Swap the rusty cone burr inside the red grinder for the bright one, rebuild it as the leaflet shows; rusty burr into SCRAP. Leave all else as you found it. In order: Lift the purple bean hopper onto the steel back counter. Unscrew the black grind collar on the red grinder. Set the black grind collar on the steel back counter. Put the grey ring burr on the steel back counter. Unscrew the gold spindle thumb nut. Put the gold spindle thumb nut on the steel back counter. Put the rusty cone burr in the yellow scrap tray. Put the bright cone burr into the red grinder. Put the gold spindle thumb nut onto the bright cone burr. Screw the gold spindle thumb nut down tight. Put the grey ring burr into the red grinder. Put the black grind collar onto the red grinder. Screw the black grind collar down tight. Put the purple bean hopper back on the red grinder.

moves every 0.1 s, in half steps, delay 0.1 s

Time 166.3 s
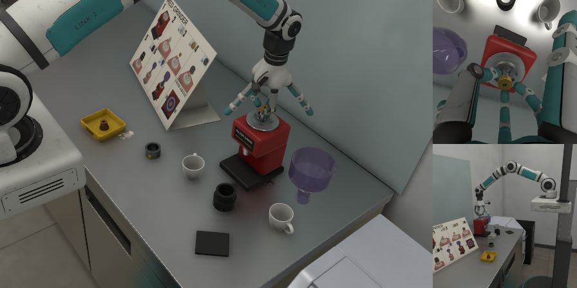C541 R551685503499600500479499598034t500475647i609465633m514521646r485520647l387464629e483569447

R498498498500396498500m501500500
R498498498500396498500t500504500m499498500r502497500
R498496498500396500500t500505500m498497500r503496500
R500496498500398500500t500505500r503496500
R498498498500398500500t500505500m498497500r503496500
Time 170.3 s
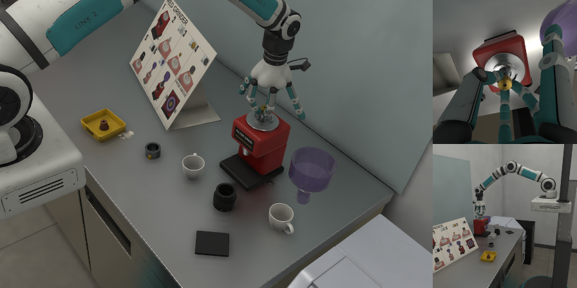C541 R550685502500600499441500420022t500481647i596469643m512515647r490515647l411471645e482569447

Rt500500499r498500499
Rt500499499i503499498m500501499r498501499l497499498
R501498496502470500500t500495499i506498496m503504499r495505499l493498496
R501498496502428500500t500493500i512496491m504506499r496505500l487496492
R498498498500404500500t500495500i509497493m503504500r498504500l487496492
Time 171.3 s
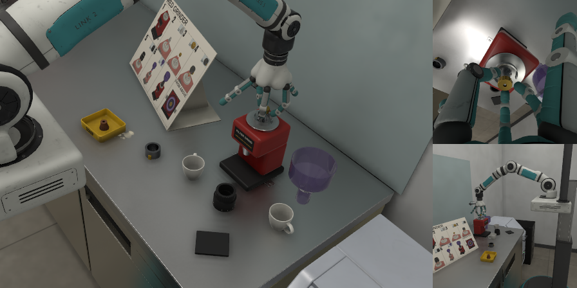C541 R551685502500600499544499410035t500475647i608465634m515521647r486521646l389464631e483569447

R498498498502398500500i504499496l499500499
R498498498502396500500
R500498498500396500500
R500498498500396500500i502499498l498499498
R498498498500396500500
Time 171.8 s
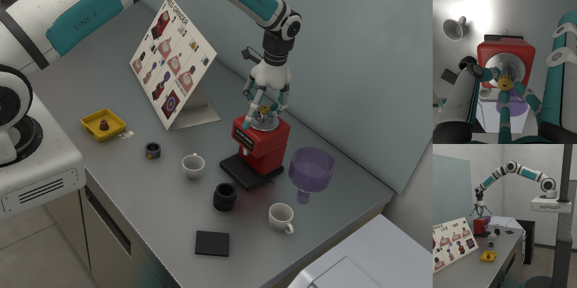C541 R551685502500600500599500488035t500475647i609465633m515521647r486521646l389464631e483569447

R499498496500396500500l498499498
R499496496500396500500i504499496
R500498498500398500500
R500498498500398500500
R498498498500396500500
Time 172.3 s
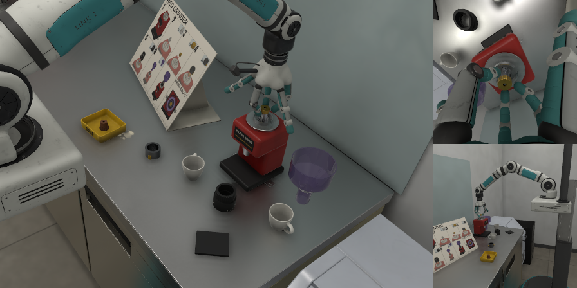C541 R551685502500600500564500577035t500475647i610465632m515521647r486521646l387463629e483569447

R499498496500396500500i504498496
R499498496500396500500
R498498498500396500500r500499500
R498498498500396500500
R498498498500398500500
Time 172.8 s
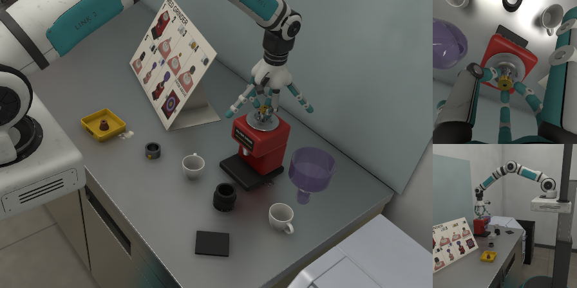C541 R550685502500600500469500595035t500475647i612463630m515521647r486520646l387463629e483569447

R498498498502398500500t500501500i501500499m500499500
R498498498502396500500t500504500m497496500r502498500
R501498496500396500500t500505500r503496500
R501498496500396500500t500505500m497495500
R498498498500398500500t500505500m496495500r503496500
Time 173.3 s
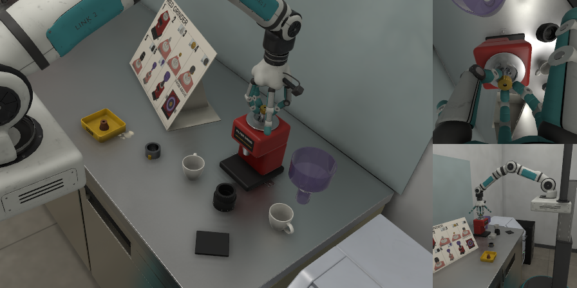C541 R551685502499600500403500525027t500479647i611464631m513518647r487518646l387463629e483570447

R498498498500424498500t500505500m497495500r503496500
R498496498500466498500t500501499m499499499r503496500
Rt500504497m497495497r502498498l501500500
Rt500511494i499500501m494491494r505494495l503501503
R501498496t500514493i495501504m493489494r507492494l506502505
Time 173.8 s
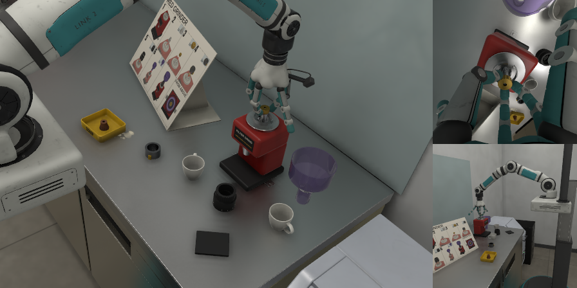C541 R550685503500600499402500481021t500481647i611464631m511515647r489515647l388463630e482569447

Ri493502506l506502505
Ri493502506l506502505
R501496494i494502505m493489494l506502505
Ri495502504l506502505
Rm493489493r508492494l506502504
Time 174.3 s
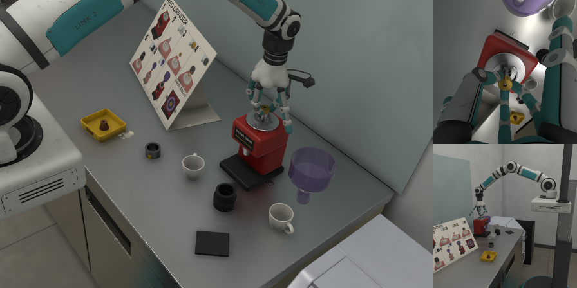C541 R551685502500600500402500481020t500483646i603466638m510515647r489514646l396466636e482569447

Rt500514492i498501502m492487492r509490493l506502504
Rt500516491m491486491r509489492l505502503
R501496496500510500500r510489492l506502504
R501496496500548500500i499500500
R499496496502584500500i499500501m491485491l504501502
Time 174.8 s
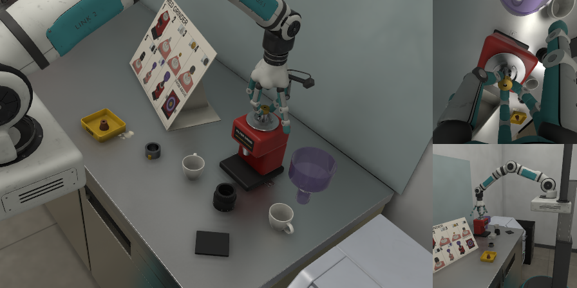C541 R551685502500600499401500489019t500483646i600468640m510515647r489514646l404469642e483569447

R499496496502600500500i498501501
R499496496500602500500i497501502
R499496496500602500500i498501501l502501501
R499496496500602500500i497501501l503501501
R499496496500602500500
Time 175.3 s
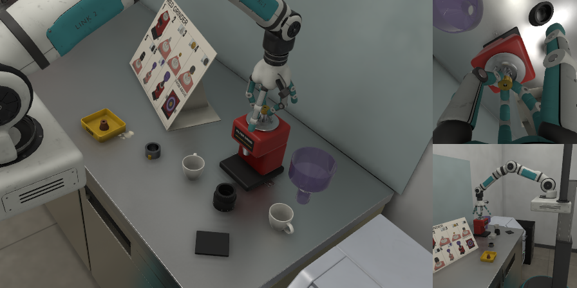C541 R551685502500600500427500568019t500483646i597469642m510515647r490514646l408470644e483569447

R499496496500602500500i497501502l502501501
R499496496500600500500i495501502m490486490
R499496496500600500500
R499496496500602500500i498501501
R498496498502602500500i498501501
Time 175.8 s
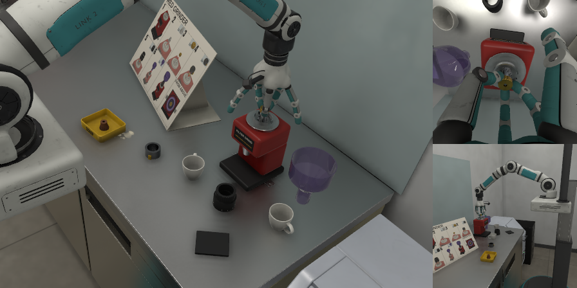C541 R551685502500600500525500597019t500483646i590470645m511515647r490515646l410471645e482569447

R498496498502600500500
R500496498500600500500
R500496498500602500500
R500496498500602500500
R500496498500602500500
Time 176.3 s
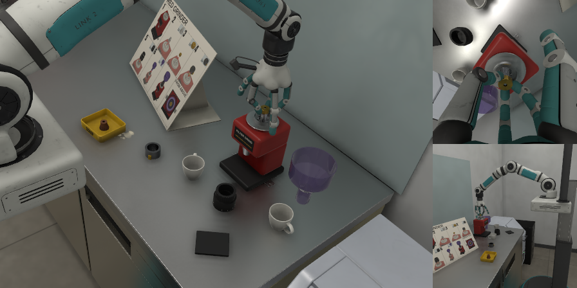C541 R551685502500600500594500533019t500483646i589471645m511514647r490514646l411471645e483569447

R500496498502602500500
R500496498502600500500
R500496498500598500500
R500496498500586498500
R500496498500574498500
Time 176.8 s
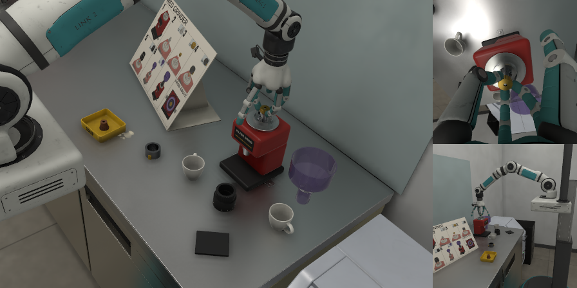C541 R550685502500600500582500443019t500483646i589471645m511514647r490514646l411471645e483570447

R500496498500570500500
R503496497500570500500m487487490
R501496496500570500500
R499496496500562500500m486490491r506486492
R499496496500536500500
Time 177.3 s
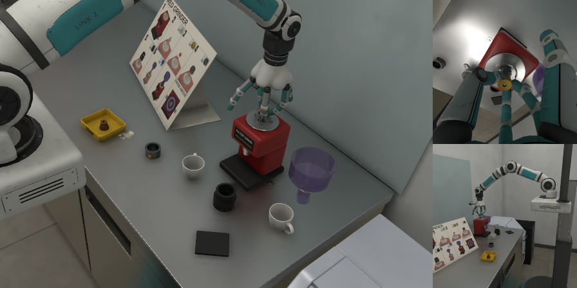C541 R551685502500600500529500404019t500483646i589471645m513512646r493516646l411471645e483569447

hold
Rm485491491r503485492
hold
Rt500511494m491493494r503490495
R501494496t500503499m497498499r501497499
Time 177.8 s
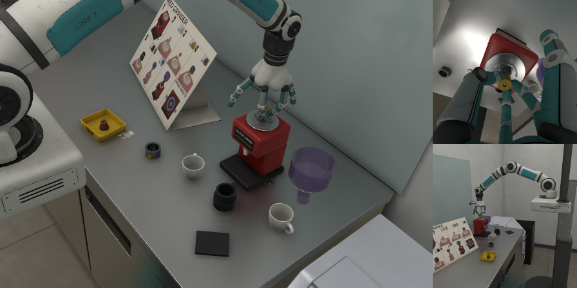C541 R551685502500600500519500402019t500483646i589471645m513512646r493516646l411471645e483569447

Rt500499500m501500500r500501500
R499494496m500501500
Rt500500499r499501499
Rt500500499m500501500
Rt500498499m502503500r498503500
Rt500494499i509497495m503506500r495504501l491497495
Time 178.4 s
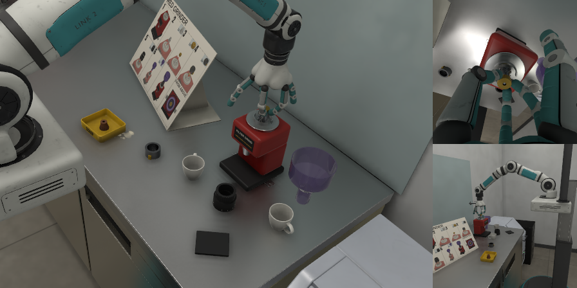C541 R551685502500600500519500402023t500480647i589471645m514513647r492518645l411471645e483569447

Ri515495491m502506500r495503501l487496492
Ri518494488m500505500r495501501l484495490
Rt500499501i515495490l487496491
Ri509497493r498500500l490496492
R498500500i506498495l493497494
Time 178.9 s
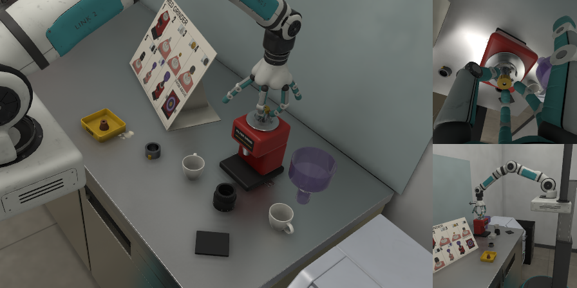C541 R551685502500600500519500402035t500474646i606465635m515520647r487521647l395466636e483569447

Rr499500500
Rl497499497
Ri502500499
Ri501500499
R499486496t500497500m502503500r498503500
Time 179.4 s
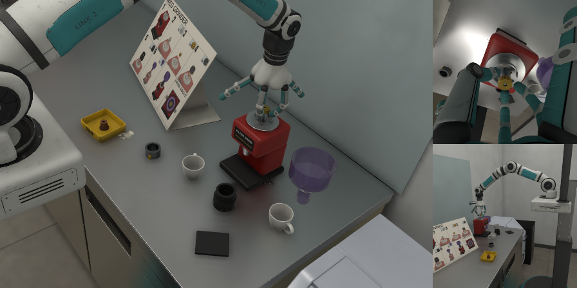C541 R550685502500600500519500402035t500474647i613463629m515520647r485520646l388463629e483569447

R499470496t500493500m504506500r496506500
R488450497500494500500t500490500i502499498m506509500r494508500
R471438500500486500500t500490500i502499498m506509500r494509500
R446436504500478500500r495506500
R421448507500474500500i503499497
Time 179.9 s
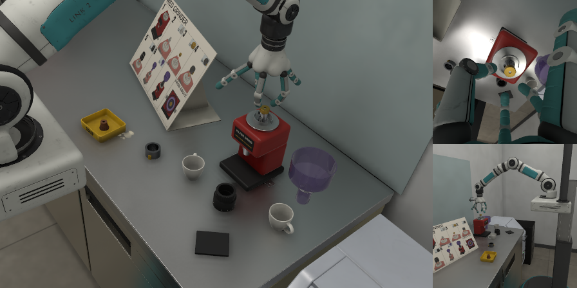C541 R548676503500600500524500403053t500465647i610464632m520528647r480528646l387463629e479562446

R406464508500472500500
R400480509500472500500
R397494510500472500500
R398508508500472502500i503499497
R400520509500472502500
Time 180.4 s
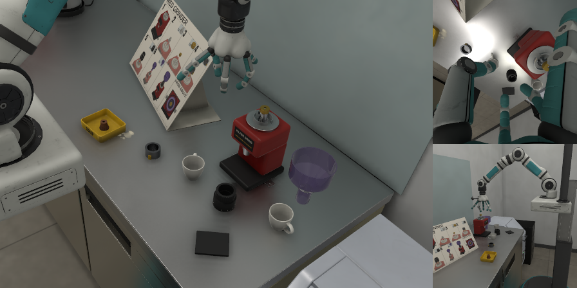C541 R519668506501600500551499414061t500461647i610464631m522531647r477531646l387463629e464547444

R402530507500472502500
R407540506500472502500
R412552507502472502500
R421564507502472500500
R427572505500472500500
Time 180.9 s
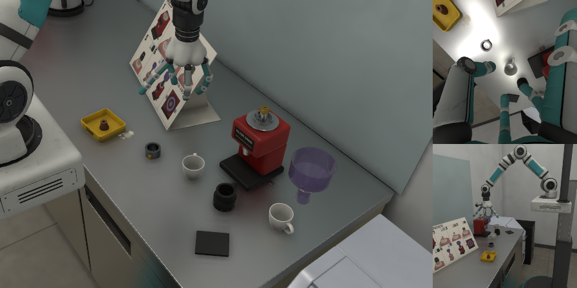C541 R495678509500600500571500429061t500461647i611464631m522531647r477531646l387463629e455544448

R438580505500472500500
R446586503502472500500
R457592501502472502500
R467596501500472500500
R475596501502472500500
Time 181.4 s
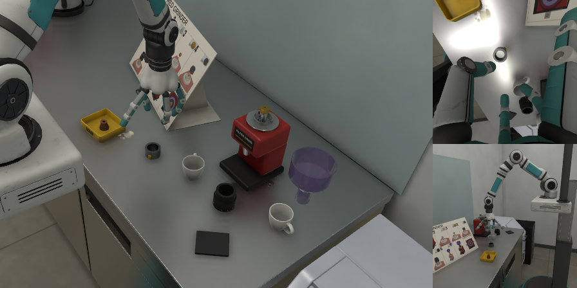C541 R479701510500600500587500451061t500461647i611464631m522531647r477531646l387463629e453554460

R482596498502472500500
R488586497502476500500
R495568497500482500500
R498542498500488500500
hold
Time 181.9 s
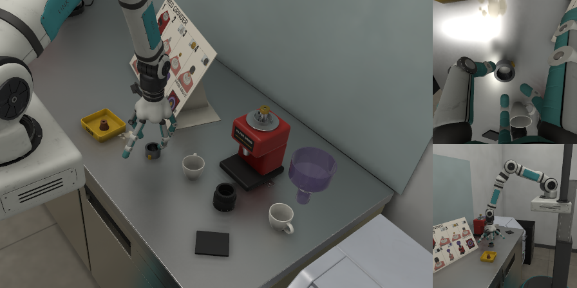C541 R475726511500600499596500473061t500461647i611464631m522531647r477531646l387463629e455572470

hold
hold
hold
R499512496
R499524496t500503500i502499498m499498500r501499500
R499528496t500506500m497496500r503496500
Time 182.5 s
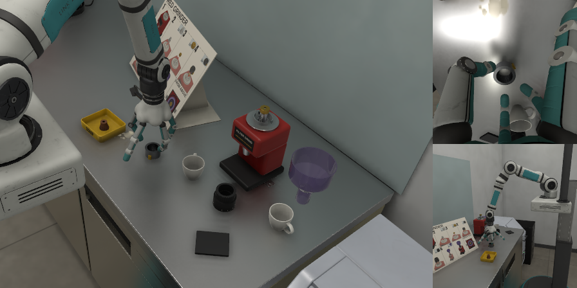C541 R475729511500600500597500476061t500461647i611464631m522531647r477531646l387463629e456575471

R500526498m497496500
R500518498t500506500m497496500r503496500
R499510496t500506500m497496500r503496500
Rt500506500m497496500r503496500
Rt500501500m497496500r503496500
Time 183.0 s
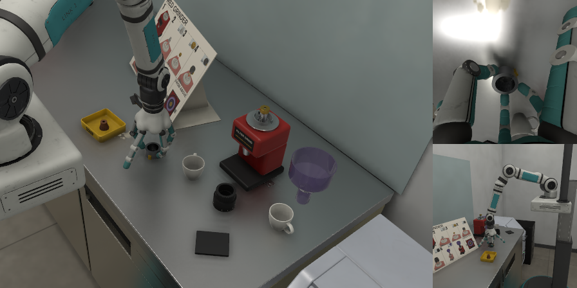C541 R474736511500600499597500476048t500469647i612463630m519526647r481526647l387463629e457580473

R500498498t500500499m500499500r503496500
Rt500506498m498496498r502498499
Rt500514495i498501502m494492496r505494497l503501503
Rt500520492i495502505m491488494r508490494l505502505
R498496498t500519491i492503507m490486493r509488493l506502505
R498486498i492503506r509487493l506502505
